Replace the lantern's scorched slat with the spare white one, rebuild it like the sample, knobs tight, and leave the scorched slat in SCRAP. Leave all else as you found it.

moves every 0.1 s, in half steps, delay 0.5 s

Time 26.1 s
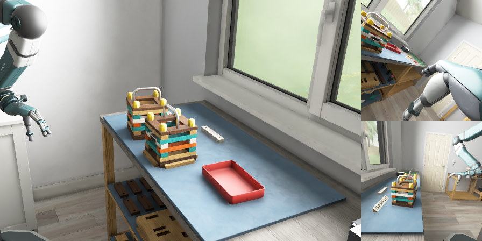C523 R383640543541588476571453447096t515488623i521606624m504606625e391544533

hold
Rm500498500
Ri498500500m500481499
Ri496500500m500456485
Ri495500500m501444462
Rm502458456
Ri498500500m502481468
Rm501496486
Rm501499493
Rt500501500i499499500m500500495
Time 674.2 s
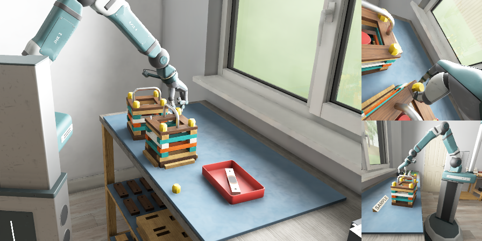C523 R502635601498599486576511564011t515527624i516564625m506544572e426522553

R500500512446406481500i500502500
R495500512447398474500t500506500i499495500m500500501
R490500510455398463500
R488502507464414463500t500501500i500495500
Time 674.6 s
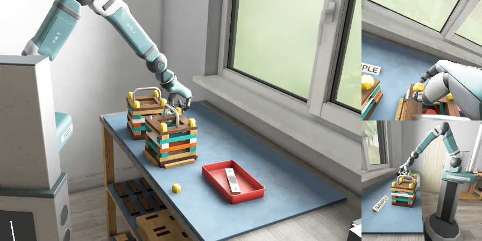C523 R502635601486596526599511510014t514526625i516566625m506543573e426521550

R496500502493482492500t500506499i501494499
R508498498523558526500t501517495i503483494m500500498
R511498492541594537500t502519494i503481493m500500497
R508500489548602533500t501512497i501489496m500500498
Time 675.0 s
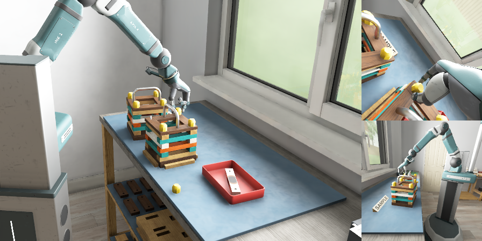C523 R502635601500599484574511566015t515525625i515566626m506543574e427522553

R502500487554602523500t500504500i500498500m500500501
R501500486551586513500t500498501i500503501m500500502
R500500496510518501500t501496500i500504500
R501500506466444491500t501495500i500505500
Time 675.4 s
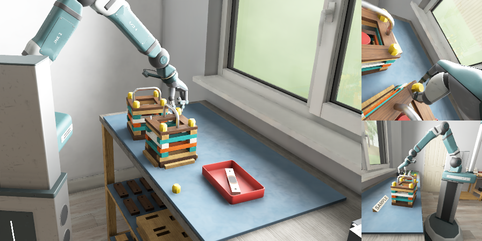C523 R502635602498599486576511564012t515526624i516563625m506543573e426522553

R500500512446406481500t501497500
R495498512447398474500t501500500i500504500
R490498510455400463500t500502500i499502500
R486502508462408459500
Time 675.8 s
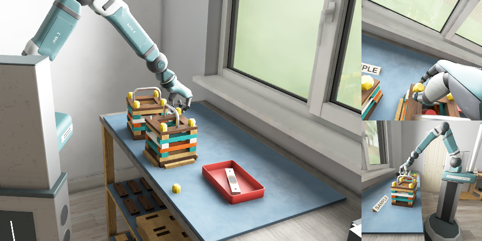C523 R502635601487596526599511510015t514525625i515566626m506543573e426521550

R491502505476442472500i500499500
R496500502490478490500
hold
hold
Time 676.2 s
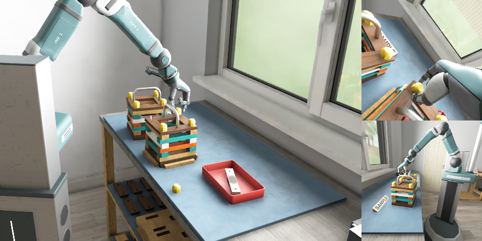C523 R502635601500599484574511567020t515522625i516570626m506543574e426522553

Rt500506500i500493500
R502500499505508504500
R506500499518542520500t500503500i500493500m500500501
R511500496532578537500t501503499i500497499
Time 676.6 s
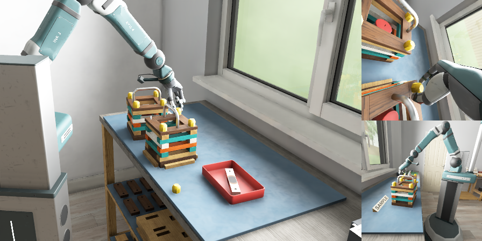C523 R501635602524594474548512587018t515524625i515570626m506543574e424521553

R511500492542596539500t502515496i502486496m500500499
R509500488547602531500t502516496m500500498
R504500486555602522500t501505499i501497499m500500499
R499500487552586512500t501498501i499503501m500500501
R501498497510516501500t501495501i499505501
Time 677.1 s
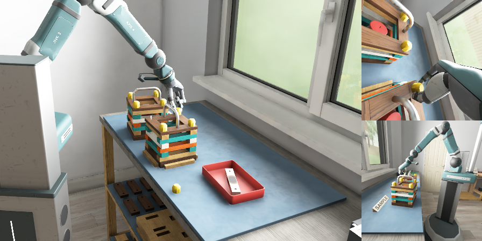C523 R501635602514596477558511581014t514526625i515565626m506543574e425521553

R502498508464444492500t501493500i499506500
R500500512447408483500t501496499i500506499
R492500511449398473500t501511499i500492499
R489500508455398463500t501509499i500493499
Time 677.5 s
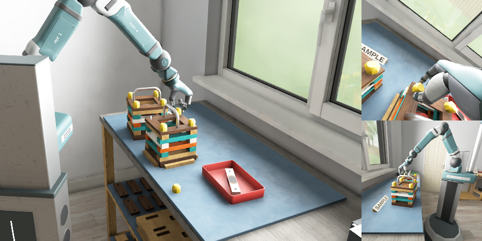C523 R502635601485598514596511525012t513526625i516564626m506543573e426521551

R488500507464414463500
R497500504493482492500t501506498i501494498
R508498498523556526500t501518495i503483495m500500498
R512498493541594537500t503529490i505473489m500500497
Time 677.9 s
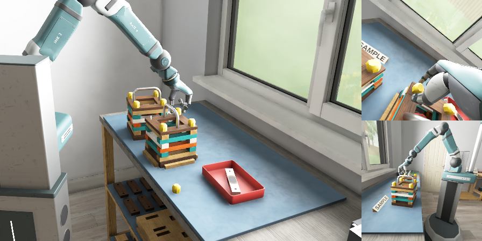C523 R502635601488599499589511544021t514521625i515570626m506543574e427522552

R509498491548602533500t502522493i503480493m500500498
R504500486554602523500t501507499i501495499m500500501
R501500486551586513500t501498500i500503500m500500502
R500500496510518501500t502496500i500505500
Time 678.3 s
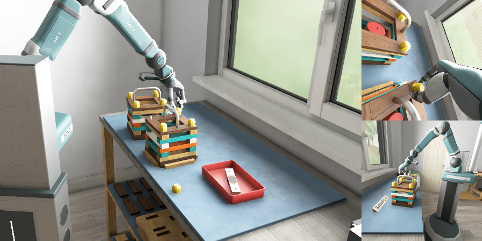C523 R501635602513596477559511580013t515526625i515565625m506543574e425521553

R499498507466444491500m500500501
R499500514446406481500
R495500512449398473500t501507500i500496500
R491500509455398463500t501506500i500496500
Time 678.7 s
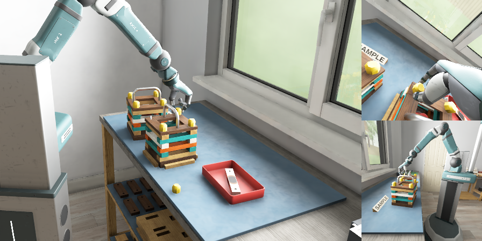C523 R502635601485598514596511525012t513527624i515563625m506543572e426521551

R488500507464414463500t501506500
R496500502493482492500t500506499i500496499
R508498498523558526500t501518495i502485495m500500498
R512498493541594537500t502528490i504474490m500500497
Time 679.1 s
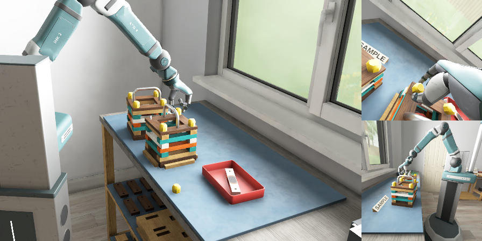C523 R502635601488599499589511544017t514523624i515567625m506544574e427522552

R509498491548602533500t503524492i504478492m500500498
R504500486555602522500t501508498i501494498m500500501
R501500486551586513500t501498500i500503500m500500502
R501498497511518503500t501496500i499505500
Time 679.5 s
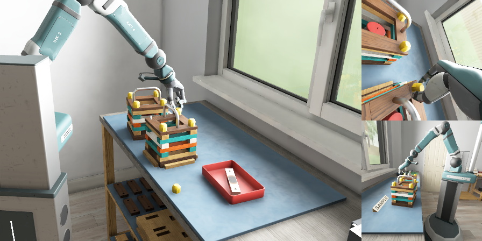C523 R501635602514596477559511580013t515526625i515565625m506543574e425521553

R502498508467444493500t501496500m500500501
R500500512446406481500i500503500
R495500512449398473500t501507500i500496501
R489500508455400463500t501507500i500491501
